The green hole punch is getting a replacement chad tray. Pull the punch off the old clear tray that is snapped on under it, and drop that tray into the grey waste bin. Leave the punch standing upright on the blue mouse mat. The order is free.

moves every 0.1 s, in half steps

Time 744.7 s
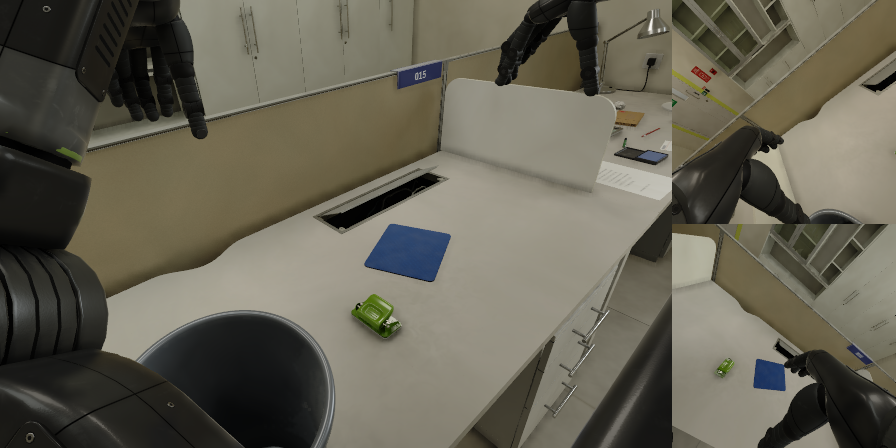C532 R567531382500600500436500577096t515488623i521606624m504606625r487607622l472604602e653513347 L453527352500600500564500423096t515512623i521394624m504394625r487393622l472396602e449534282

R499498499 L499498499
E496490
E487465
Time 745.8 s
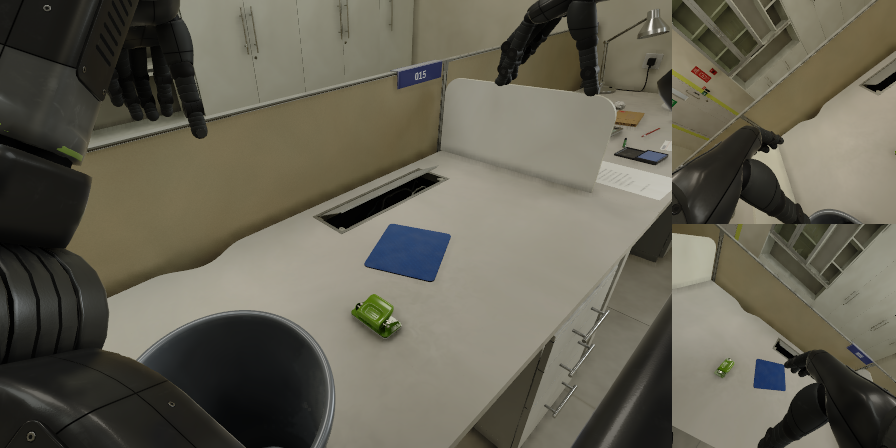C532 R567531382500600500436500577096t515488623i521606624m504606625r487607622l472604602e653513347 L453527352500600500564500423096t515512623i521394624m504394625r487393622l472396602e449534282

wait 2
R506508499499504502500t500501501i500499501m500498500r500498500l500499501
R516522502498508503500t500505502i500497501r500495500l500497502
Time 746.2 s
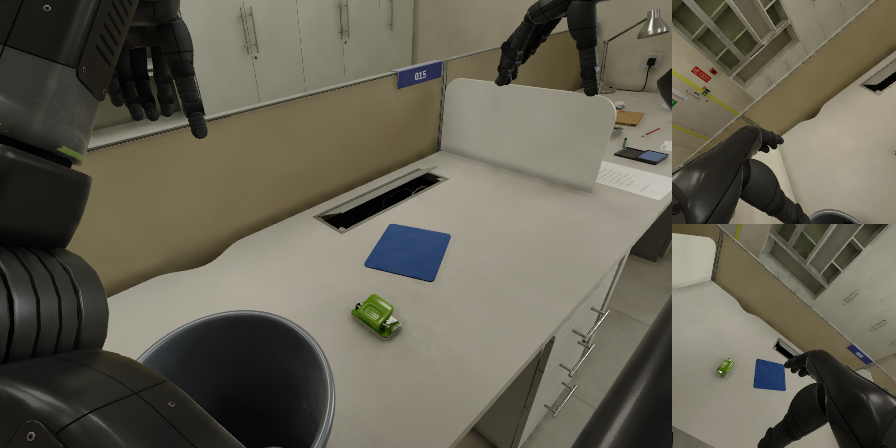C532 R567531382500600499437500577096t515488623i521605624m504606625r487606622l472604602e654513347 L453527352500600500564500423096t515512623i521394624m504394625r487393622l472396602e449534282

R535544507492514507500t500519504i500491503m500494501r500496500
R549564513490520510500t500505501i500495501m500496500r500497500
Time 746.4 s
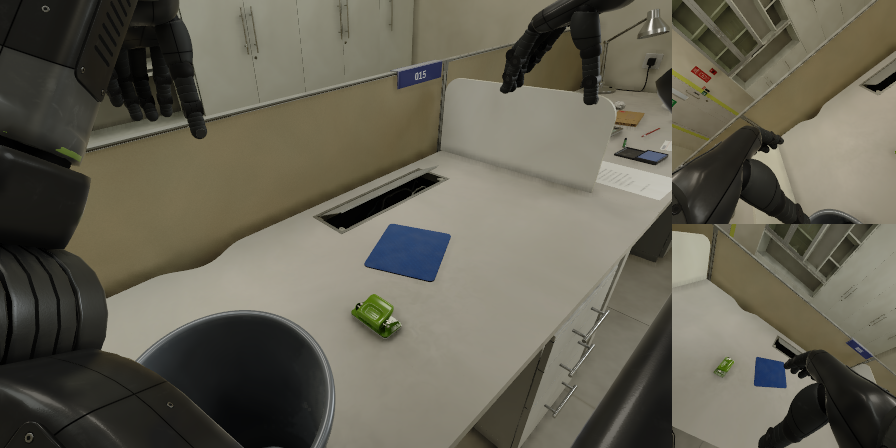C532 R570535383498600498440501580094t515494625i521602625m504604625r488602622l472602604e657517348 L453527352500600500564500423096t515512623i521394624m504394625r487393622l472396602e449534282

R556582516486528512500m500496500r500497500l500498501
R555590517483532515500t500502500i500499500m500499500r500495500l500496502
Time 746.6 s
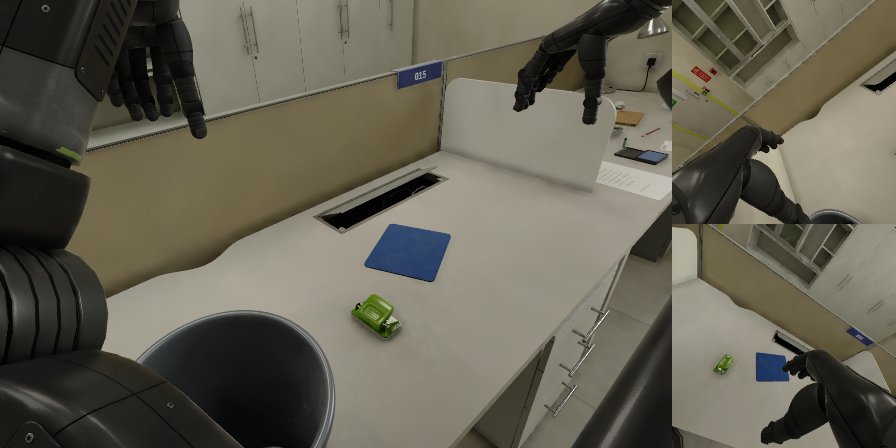C532 R575542384493600494447502585087t515498625i521598626m504601626r488601622l472601604e662526350 L453527352500600500564500423096t515512623i521394624m504394625r487393622l472396602e449534282

R548590517483534515500t501519501i500491501m500496500
R539588518483534515500t500502500i500497500m500496500r500497500l500498501
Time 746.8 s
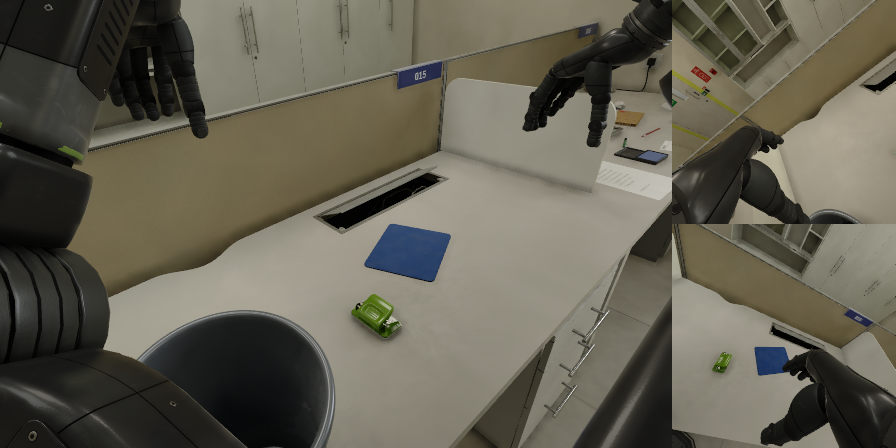C532 R580551386486598489456504590081t515502626i521597626m504600626r488598622l472598606e666538354 L454527352500600500564500423096t515512623i521394624m504394625r487393622l472396602e449534282

R526576515485532513500i500499499r500497500l501498501e515610532
R516564512486528512500t500493499i500504499m500499500e519556492
